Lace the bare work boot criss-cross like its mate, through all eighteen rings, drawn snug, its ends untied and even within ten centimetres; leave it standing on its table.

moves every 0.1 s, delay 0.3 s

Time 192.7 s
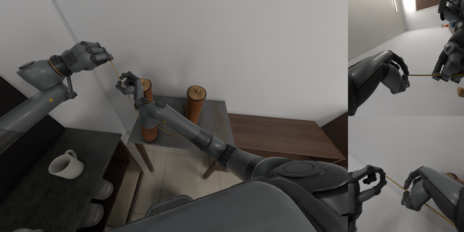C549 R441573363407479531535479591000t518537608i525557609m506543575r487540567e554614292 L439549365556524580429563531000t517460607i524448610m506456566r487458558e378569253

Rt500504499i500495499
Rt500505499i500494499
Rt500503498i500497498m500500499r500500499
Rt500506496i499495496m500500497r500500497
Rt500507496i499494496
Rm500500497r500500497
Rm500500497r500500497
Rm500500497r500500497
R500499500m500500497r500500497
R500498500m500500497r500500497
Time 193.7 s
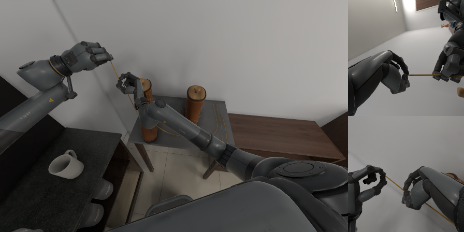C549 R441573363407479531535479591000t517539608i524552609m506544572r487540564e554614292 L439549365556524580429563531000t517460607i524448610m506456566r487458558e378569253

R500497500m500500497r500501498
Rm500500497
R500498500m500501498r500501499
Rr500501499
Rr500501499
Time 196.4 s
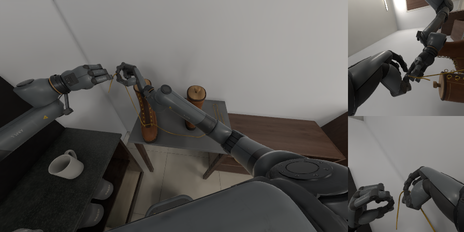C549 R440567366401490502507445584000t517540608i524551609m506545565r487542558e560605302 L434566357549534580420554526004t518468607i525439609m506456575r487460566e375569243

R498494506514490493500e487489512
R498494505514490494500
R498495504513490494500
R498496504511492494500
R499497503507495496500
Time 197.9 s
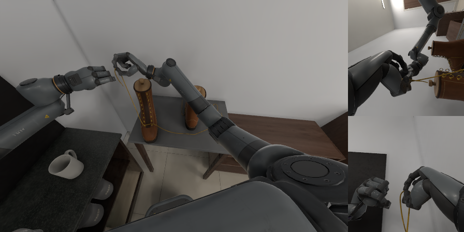C549 R438562370406518471469418548000t517540608i524551609m506545565r487542558e547596311 L435567358548537580419552525004t518468607i525439609m506456575r487460566e375568244

hold
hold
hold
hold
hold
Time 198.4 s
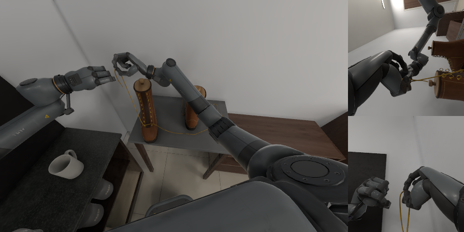C549 R438562370406518471470418548000t517540608i524551609m506545565r487542558e547596311 L435567358548537580419552525004t518468607i525439609m506456575r487460566e375568244

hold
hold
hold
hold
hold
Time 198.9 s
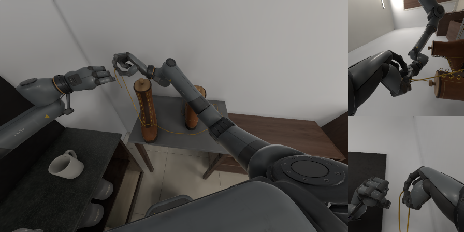C549 R438562370406518471470418548000t517540608i524551609m506545565r487542558e547596311 L435567358548537580419552525004t518468607i525439609m506456575r487460566e375568244

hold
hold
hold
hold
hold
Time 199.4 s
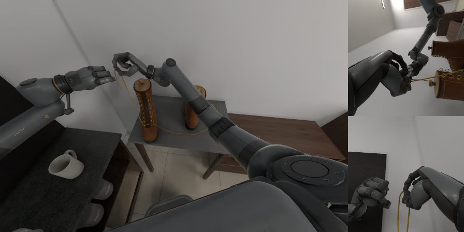C549 R438562370406518471470418548000t517540608i524551609m506545565r487542558e547596311 L435567358548537580419552525004t518468607i525439609m506456575r487460566e375568244

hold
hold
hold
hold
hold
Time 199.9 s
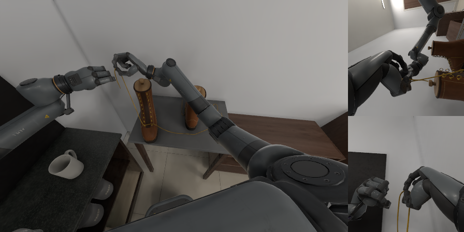C549 R438562370406518471470418548000t517540608i524551609m506545565r487542558e547596311 L435567358548537580419552525004t518468607i525439609m506456575r487460566e375568244

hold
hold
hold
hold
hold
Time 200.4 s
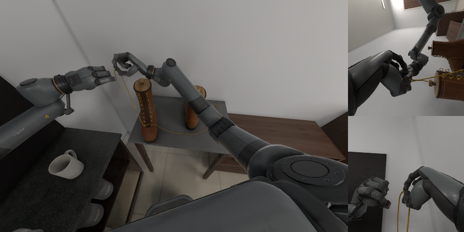C549 R438562370406518471470418548000t517540608i524551609m506545565r487542558e547596311 L435567358548537580419552525004t518468607i525439609m506456575r487460566e375568244

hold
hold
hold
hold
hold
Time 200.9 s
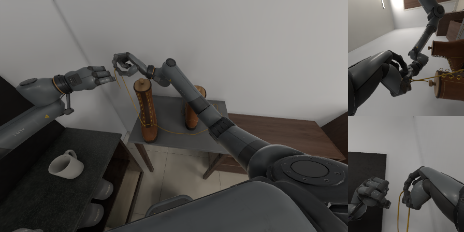C549 R438562370406518471470418548000t517540608i524551609m506545565r487542558e547596311 L435567358548537580419552525004t518468607i525439609m506456575r487460566e375568244

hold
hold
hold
L500502501499500497500
L500504504498500494500
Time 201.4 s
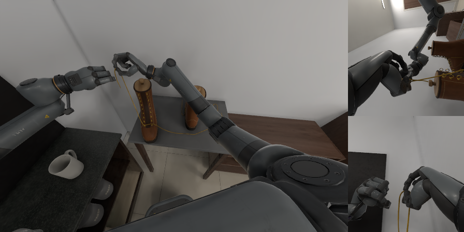C549 R438562370406518471470418548000t517540608i524551609m506545565r487542558e547596311 L435567358548537580419552525004t518468607i525439609m506456575r487460566e375568244

L500507507497499491500
L501509510497499488500
L504509512497500489500
L506508512498500493500
L506505509
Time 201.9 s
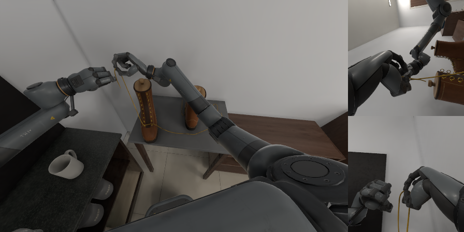C549 R438562370406518471470418548000t517540608i524551609m506545565r487542558e547596311 L435570360551534579425562522004t518468607i525439609m506456575r487460566e376572245

L505503507500499499500
L503501504
L501501502
hold
hold
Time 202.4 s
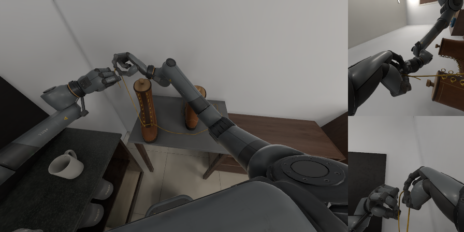C549 R438562370406518471470418548000t517540608i524551609m506545565r487542558e547596311 L438573366554531578431569520004t518468607i525439609m506456575r487460566e380578250

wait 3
Lt500496500i500503500
Lt500494500i500505500
hold
Li500505500
Lt500498500i500505500
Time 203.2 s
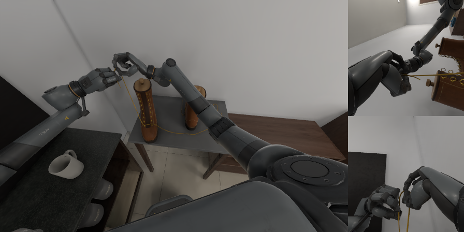C549 R438562370406518471470418548000t517540608i524551609m506545565r487542558e547596311 L438573366554531578431569520003t518467607i525440609m506456575r487460566e380578250

Lt500497500i500505500
Li500505499
Lt500496500i500505499
Lt500495499i500505498
Lt500497499i500502499
